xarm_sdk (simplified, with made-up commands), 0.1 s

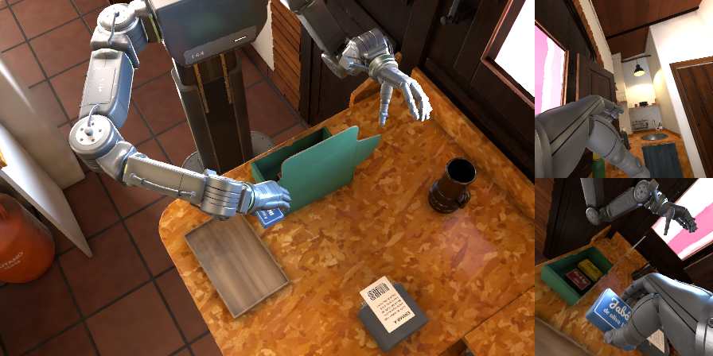R 558 -75 264, 1 -1 -100, -11 99 -1, 48, tips 13 5 105, 18 66 105, 3 66 105, -10 66 103, -23 63 91. L 555 240 396, 81 -38 -44, -57 -37 -73, 81, tips 13 10 103, 18 -89 104, 3 -90 105, -11 -90 102, -24 -88 86. Base. Camera 1011 -230 1307, -44 16 -89, 42 91 -5
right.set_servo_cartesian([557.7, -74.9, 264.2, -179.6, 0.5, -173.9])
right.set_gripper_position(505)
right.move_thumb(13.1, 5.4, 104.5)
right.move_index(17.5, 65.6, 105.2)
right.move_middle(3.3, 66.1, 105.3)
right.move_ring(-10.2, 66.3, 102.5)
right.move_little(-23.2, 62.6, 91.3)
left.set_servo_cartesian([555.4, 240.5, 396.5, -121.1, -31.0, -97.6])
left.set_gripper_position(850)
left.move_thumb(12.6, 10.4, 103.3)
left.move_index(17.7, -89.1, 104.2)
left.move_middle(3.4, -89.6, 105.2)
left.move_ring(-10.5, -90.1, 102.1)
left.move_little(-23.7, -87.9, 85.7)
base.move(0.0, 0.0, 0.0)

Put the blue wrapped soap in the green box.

right.set_servo_cartesian([529.1, -40.9, 325.6, -179.8, 0.2, -173.9])
right.set_gripper_position(351)
right.move_thumb(13.5, 19.0, 103.7)
right.move_index(17.5, 57.8, 104.2)
right.move_middle(3.1, 63.1, 104.0)
right.move_ring(-9.9, 63.8, 102.3)
right.move_little(-23.3, 62.4, 91.3)
left.set_servo_cartesian([555.2, 240.6, 396.4, -121.1, -30.9, -97.5])
